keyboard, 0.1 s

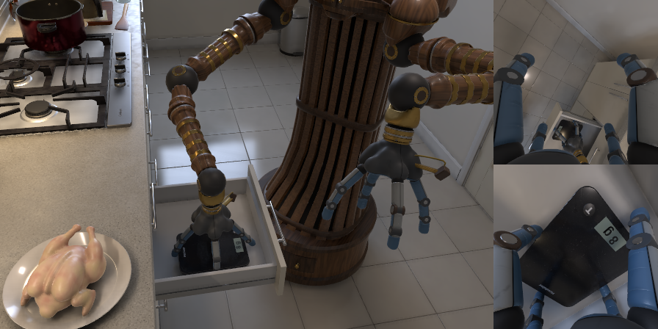R -72 1129 964, 0 100 -1, 19 0 -98, 163, tips 0 -93 179, 130 0 170, 0 90 180, -120 0 175. L 310 714 702, -13 91 -40, 2 -40 -92, 195, tips 0 110 179, 110 0 179, 0 -110 179, -110 0 179. Camera 1760, 2 63 78, 100 -3 0

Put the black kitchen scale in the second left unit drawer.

R> thumb 0 -2 0
